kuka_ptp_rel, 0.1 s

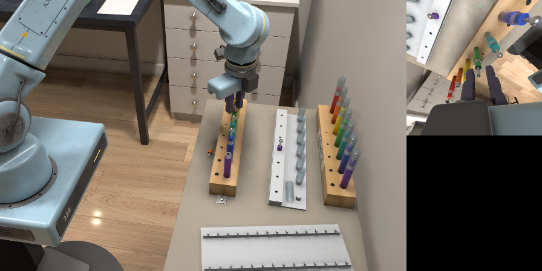R joints -64 48 -60 102 29 70 8, 519 223 139, 0 -1 -100, -67 -74 1, 20. Torso joints 506. Camera 546 -500 684, -11 74 -67, 99 15 1

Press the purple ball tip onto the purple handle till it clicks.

PTP_REL {A1 -0.05, A2 -0.99, A3 -0.50, A4 -1.17, A5 -2.04, A6 1.74, A7 0.52}
